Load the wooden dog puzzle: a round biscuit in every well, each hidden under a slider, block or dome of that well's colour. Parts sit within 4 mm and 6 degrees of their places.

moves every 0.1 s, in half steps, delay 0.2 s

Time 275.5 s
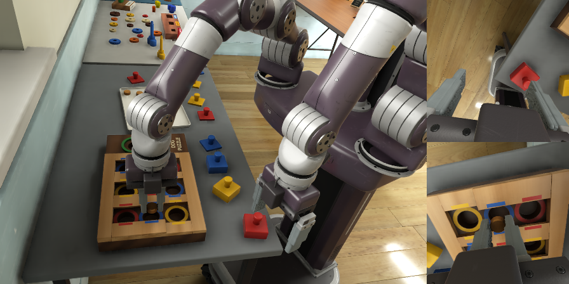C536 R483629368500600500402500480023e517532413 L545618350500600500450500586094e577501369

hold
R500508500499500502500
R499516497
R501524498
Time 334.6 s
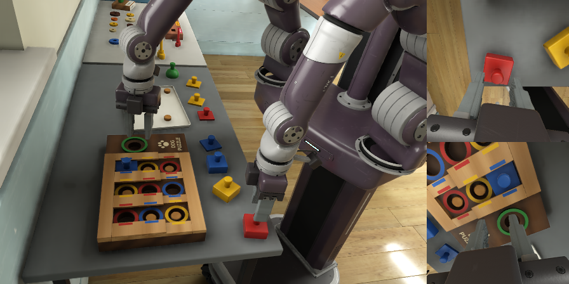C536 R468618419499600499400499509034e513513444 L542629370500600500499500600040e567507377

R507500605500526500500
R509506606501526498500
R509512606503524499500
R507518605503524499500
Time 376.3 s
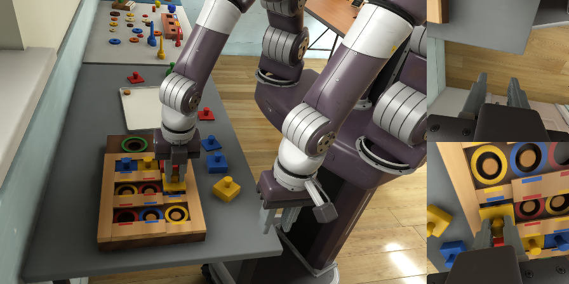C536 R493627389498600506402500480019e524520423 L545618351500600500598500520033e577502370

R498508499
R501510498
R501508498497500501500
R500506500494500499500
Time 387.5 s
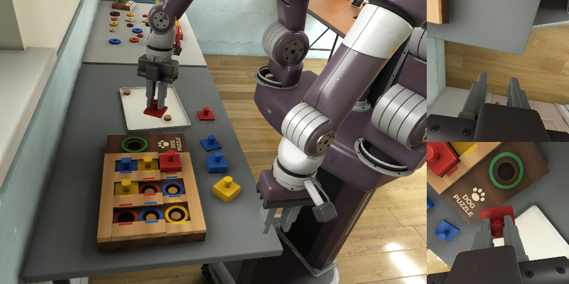C536 R475613441495599489402498521019e523505461 L545618351500600500598500520033e578503370

R537500394498476499500
R539500395498476499500
R538500393498476499500
R539504395500476500500
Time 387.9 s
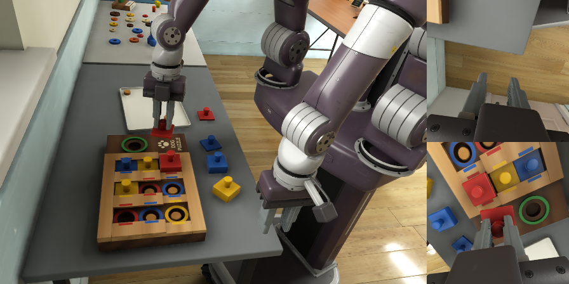C536 R483613418498599489400499503019e525506450 L545618351500600500598500520033e578503370

R535520405500478500500
R529538416498480499500
R522552437498484499500
R515554461498490499500
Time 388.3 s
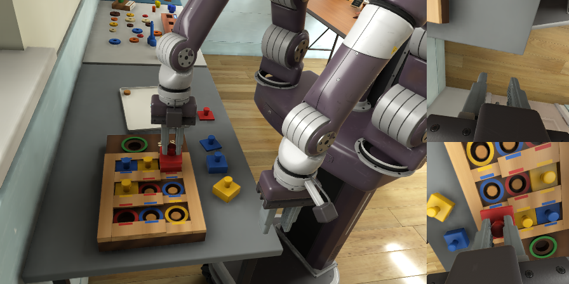C536 R491616397500599490401499486019e526509438 L545618351500600500598500520033e578503370

R509540480
R504524493
hold
hold
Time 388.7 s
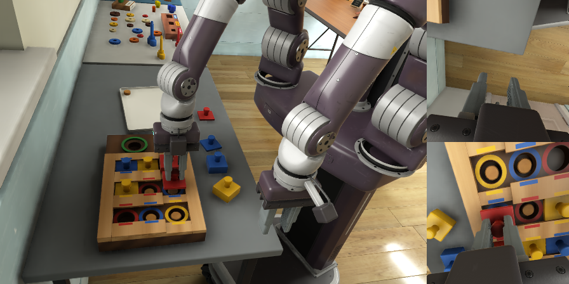C536 R493626389502599489402500480019e524517429 L545618351500600500598500520033e578503370

hold
hold
hold
R501500503
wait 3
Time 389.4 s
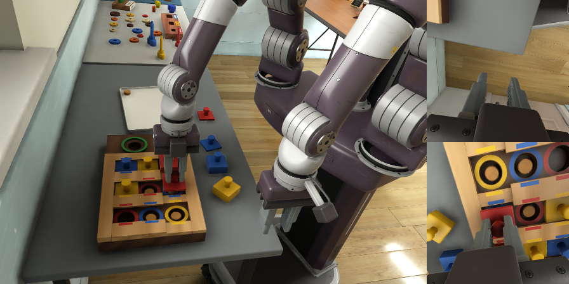C536 R493627389502599489402499480019e523518429 L545618351500600500598500520033e578503370

R501500503498498499500
R501504503497498498500
R500508500497500498500
R498508499
R498508499498500499500
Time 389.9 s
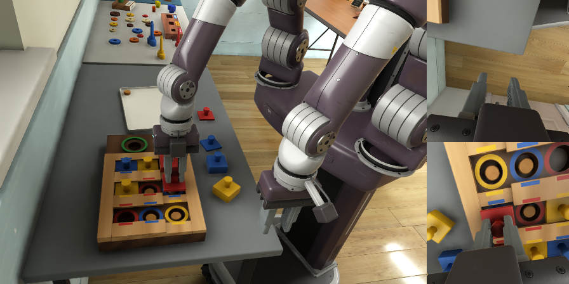C536 R493627389502599488402500479019e523518429 L545618351500600500598500520033e578503370

R501508498
R503508499496500500500
R503508502491500500500
R501506503489500499500
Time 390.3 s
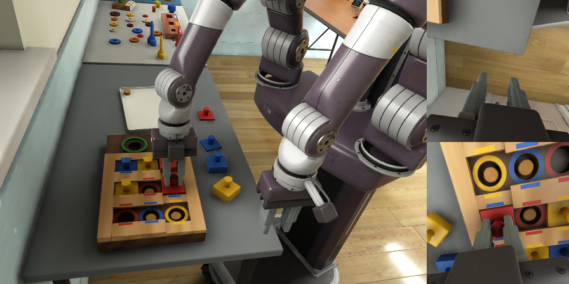C536 R493630388503599487402501479019e522520428 L545618351500600500598500520033e578503370

R500504504492500498500
R498500503
R495498502
R496498500
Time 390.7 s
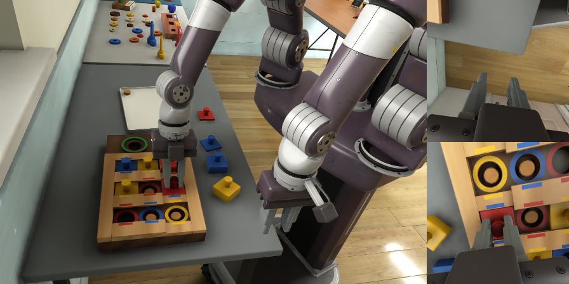C536 R493631388504598480402500479019e521521430 L545618351500600500598500520033e578503370

hold
R500498500
hold
hold
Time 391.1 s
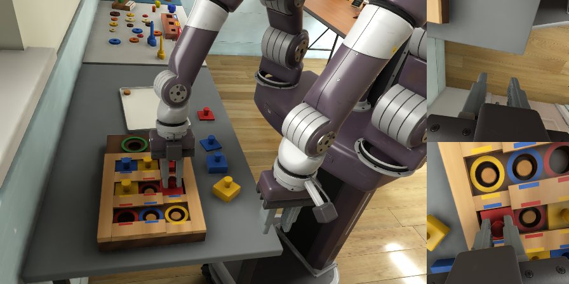C536 R492631388505598480402500479019e520521430 L545618351500600500598500520033e578503370

R496498500
R487498499
R471498495
R457498491
R452498491
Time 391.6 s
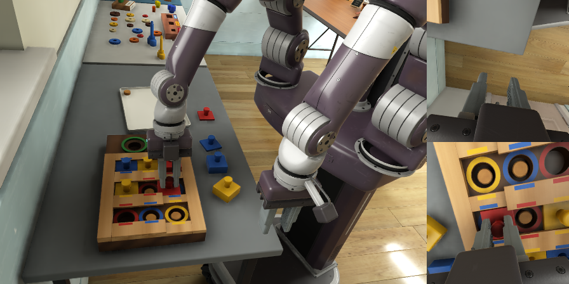C536 R489631388505598480402500479019e519521430 L545618351500600500598500520033e578503370

R458498492
R475498495
R489498499499500502513
hold
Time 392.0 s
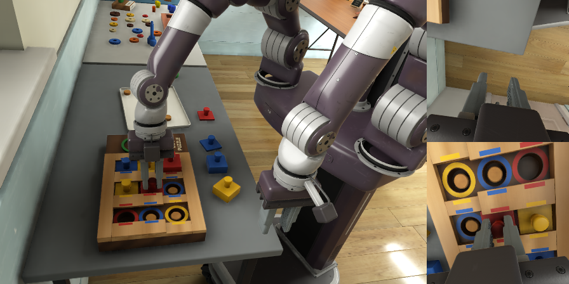C536 R480631386505598480402501479019e514525429 L545618351500600500598500520033e578503370

hold
hold
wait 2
R502494501
R502488501
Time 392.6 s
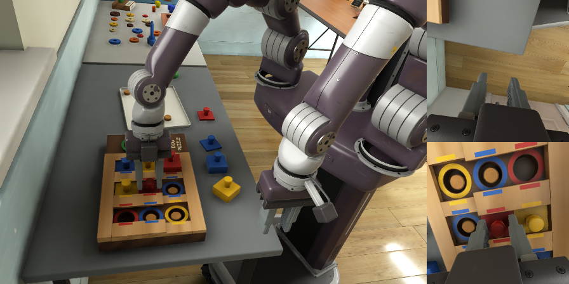C536 R479631386504598480402500479032e514526429 L545618351500600500598500520033e578503370

R501472503
R504458509
R513448530504500500500
R521446553506500501500
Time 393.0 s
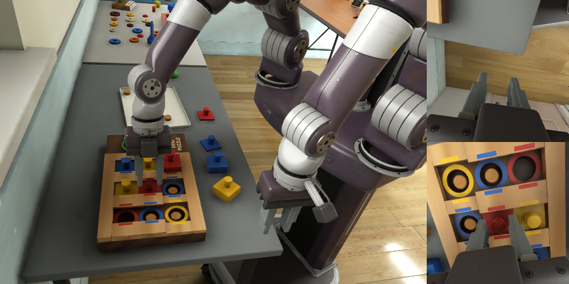C536 R479627386504598480402500479032e514524430 L545618351500600500598500520033e578503370

R529458571508500502500
R532474582511500501500
R534488586513500501500
R534496586512500502500
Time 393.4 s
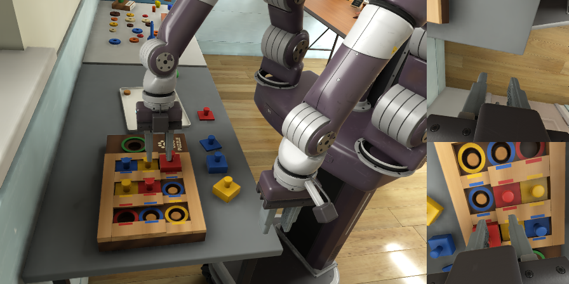C536 R484618398503599484402499479032e520514437 L545618351500600500598500520033e578503370

R534500586512500502500
R534500586511500501500
R534502586511500501500
R533502581512500502500
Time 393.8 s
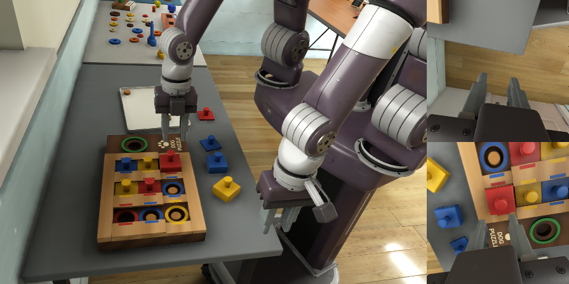C536 R491617416501600492402499480032e526507445 L545618351500600500598500520033e578503370

R526500560511500501500
R516498537
R508500518
R503500506503500499500
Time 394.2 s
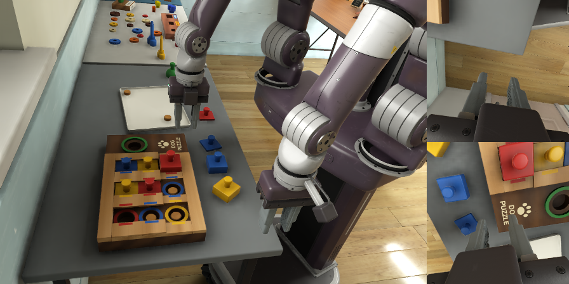C536 R497617431499600499402499480032e531504452 L545618351500600500598500520033e578503370

hold
R502498501
B500499499
B499491492
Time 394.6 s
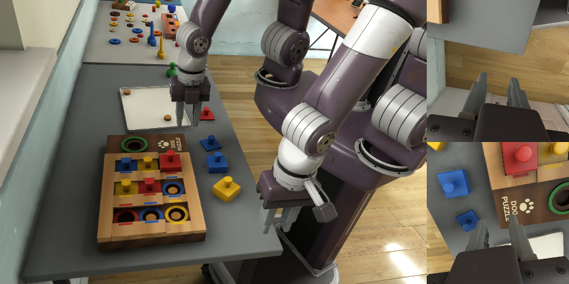C536 R497618432500600500402500480032e532504452 L545618351500600500598500520033e578503370

B498477480
B497462467
B495451457
B494446453
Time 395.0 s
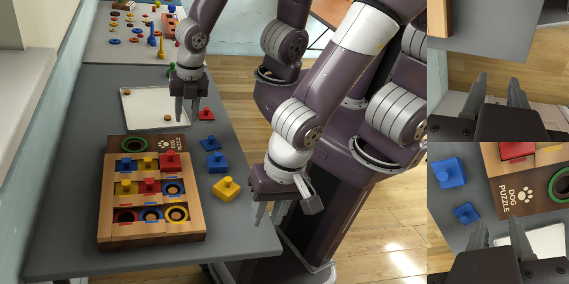C536 R495617441500600501401500484032e530503458 L539618358499600501599500516033e574503375

B494449455
B496457463
B497471474
B499487488
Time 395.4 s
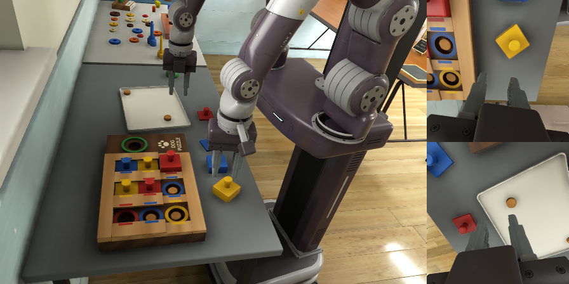C536 R488618478500600500400500497032e526503487 L520618389500600500600500503033e558503399

hold
hold
hold
hold
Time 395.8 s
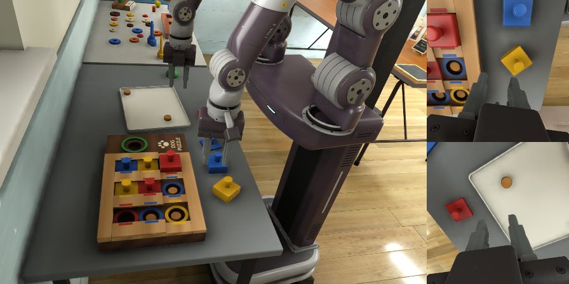C536 R487617485500600500400500500032e525503498 L516618395500600500600500500033e553503408

hold
hold
hold
R503498506 L499500506
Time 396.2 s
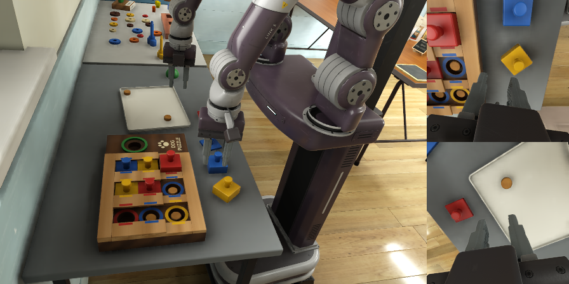C536 R487617485500600500400500500032e525504497 L516618396500600500600500500033e553503408

R508498518 L495500518
R516498541 L485504539500496500500
R524500567 L473508563500494500500
R529500583 L466514580500494500500
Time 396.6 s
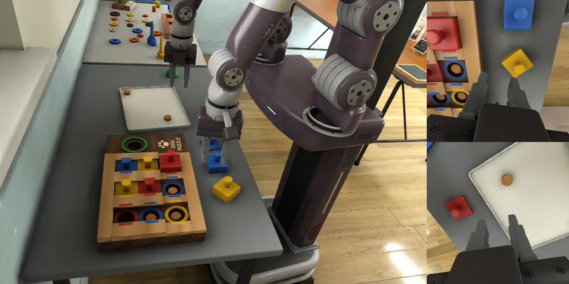C536 R488617488500600500400500500032e525503498 L515618398500600500600500500033e552503408

R532498594 L463518589500494500500
R533498597e513486542 L461520593502494501500e481512526
R535498596 L460520595502494501500e464524547
R535498596 L458520594502492501500
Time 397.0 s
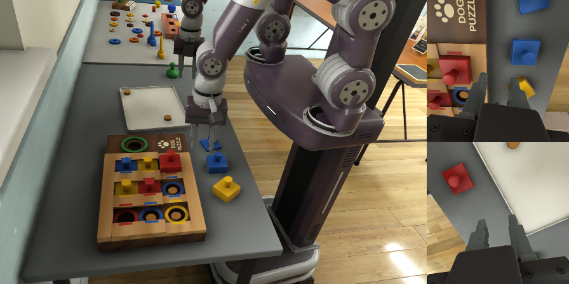C536 R494617506500600499400500501032e530501506 L507622416501600499600500505033e546506416

R533500597 L459522592502492501500
R534500598501500498500 L459524592502494501500
R534498598 L459524592502494501500
R534498598 L459526592502492501500
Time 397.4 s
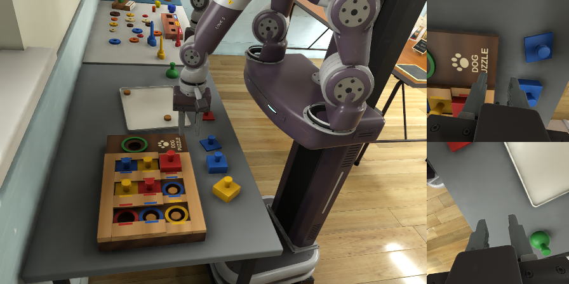C536 R501618527500600499400500500032e532499515 L498627436501600499599500510033e538512427

R533498597 L458528594502492501500
R533498597 L459530592502494501500
R534500595503500499500 L460528590502494504500
R533500588 L464524583502494504500
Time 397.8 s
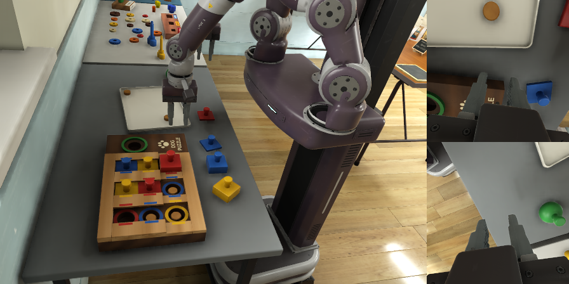C536 R508618549500600499400500501032e534500525 L489633456501600499599499515033e531521439

R528498576 L468518572502494501500
R520498550 L479510550
R510498527 L488504525
R506496510502500501500 L495500509
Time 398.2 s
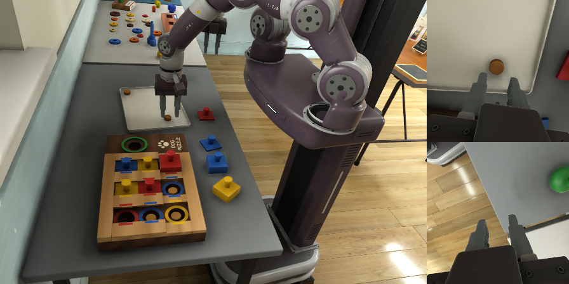C536 R514618566500600499400500501032e536502535 L482638473501600499598500519033e526531449

hold
hold
hold
hold
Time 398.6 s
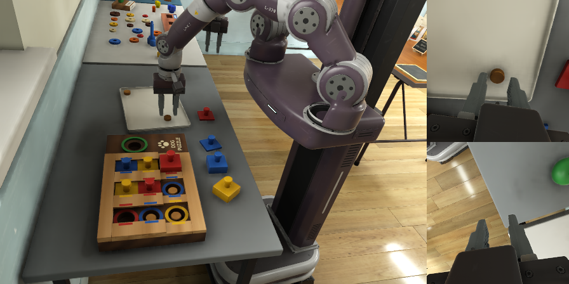C536 R515618568500600500400500501032e536502537 L481638475500600500598500520033e525534451

hold
R502498497 L502498497
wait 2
R501498498 L501498498
hold
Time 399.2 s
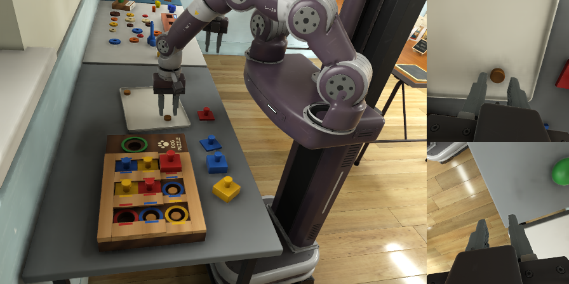C536 R515618568500600500400500501032e536502537 L480638475500600500598500520033e525533451

hold
L500504500
L499512502
L501516503
L502514501
L503510499
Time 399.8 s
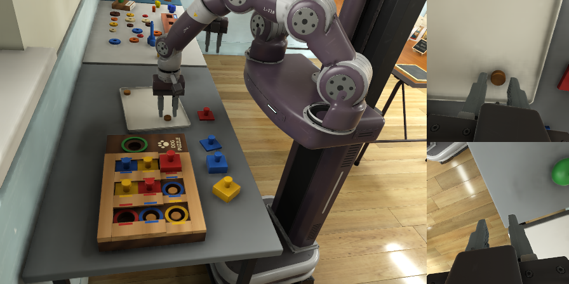C536 R515618568500600500400500501032e536502537 L480640475500600500598500520033e525535451

L501504498
L501500498
hold
L503498499500498500487
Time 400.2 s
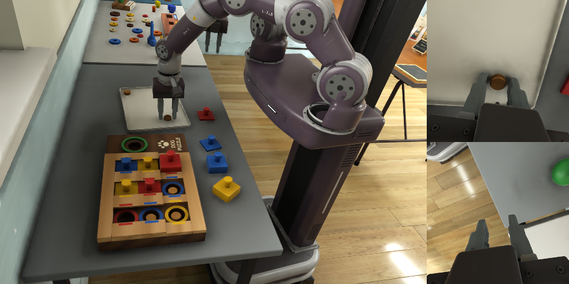C536 R515618568500600500400500501032e536502536 L480642475500600500598500520033e524537452

hold
L501500498
hold
hold
L503500499500500500496
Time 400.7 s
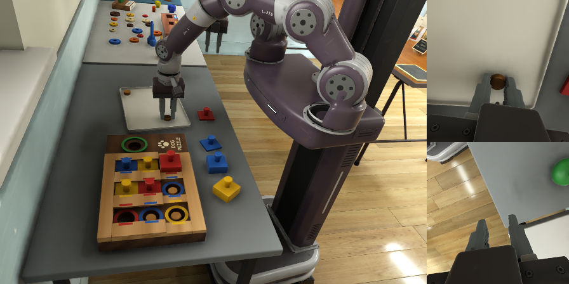C536 R515618568500600500400500501032e536502537 L480642475500600500598500520023e524537452

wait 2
L502492497
L501478494
L501450487
L499428474
L495418451
L495424428500500500500
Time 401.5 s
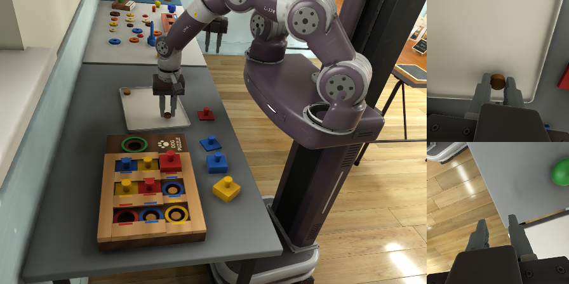C536 R515618568500600500400500501032e536502537 L480637474500600500598500520023e525533450

L494446409
L493472399
L491490394
L490496391
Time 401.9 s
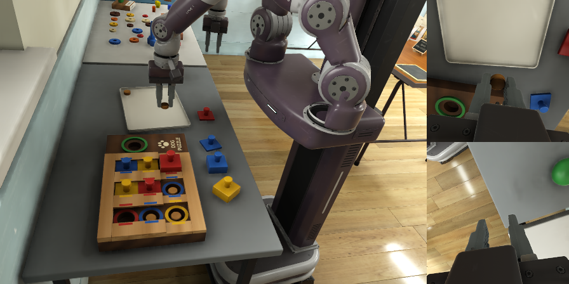C536 R515618568500600500400500501032e536502537 L479622460500600501598500520023e529521440

L491500389
L491500389
L493500390
L492500392
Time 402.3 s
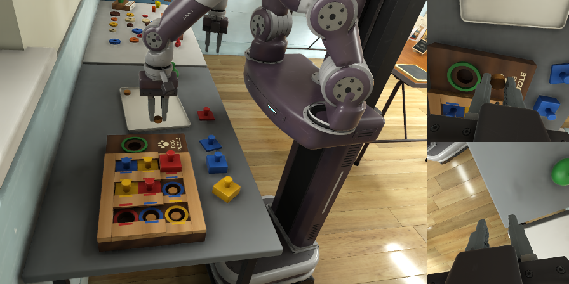C536 R515618568500600500400500501032e536502537 L477621437500600501598500520023e528518428

L490500391
L490498391
L491500389
L491500389
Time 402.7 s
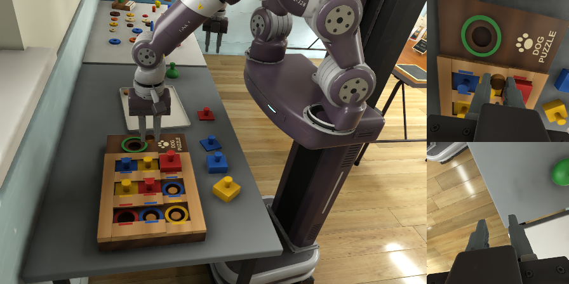C536 R515618568500600500400500501032e536502537 L475621414500600501598500520023e527519416

L490502391
L492506392
L493516395
L492526401
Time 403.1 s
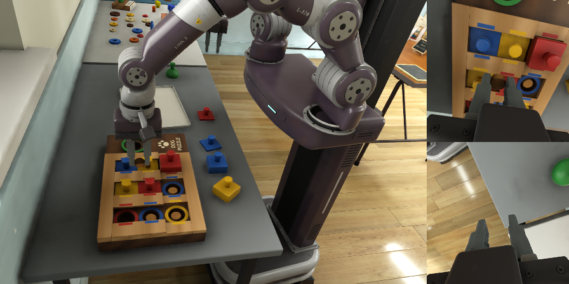C536 R515618568500600500400500501032e536502537 L472621390500600501598500520023e526522404

L494532418
L496532438499500502500
L498522462
L499510481
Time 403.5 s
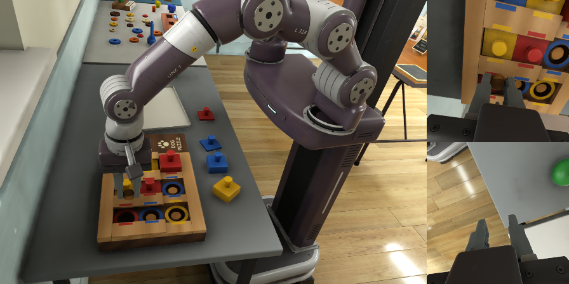C536 R515618568500600500400500501032e536502537 L471626370501600501598499520023e523530392

hold
L502500497
L503500499
hold
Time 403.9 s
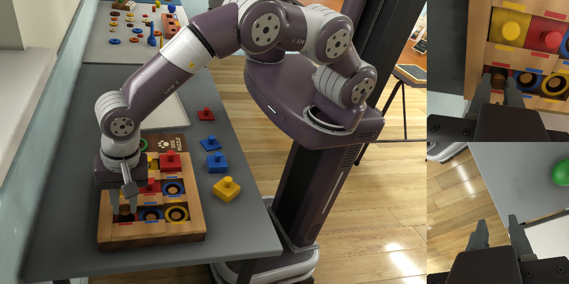C536 R515618568500600500400500501032e536502537 L470629365500600500598500520023e522533389

hold
hold
L504508498
L504520498
L504528498
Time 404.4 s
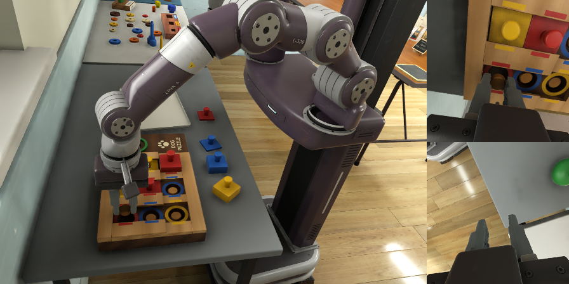C536 R515618568500600500400500501032e536502537 L470629365500600500598500520023e522533389

L503528499
L501518498
L501508498499500502510
L503502499499500502505
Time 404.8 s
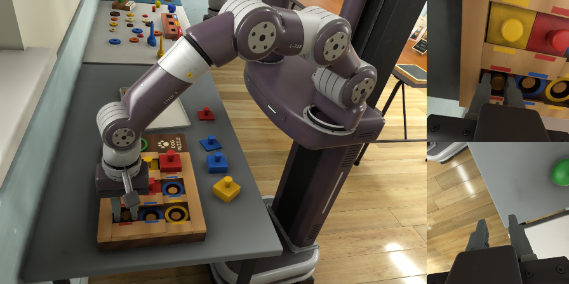C536 R515618568500600500400500501032e536502537 L471635364500600500598500520023e521537388

hold
hold
hold
hold
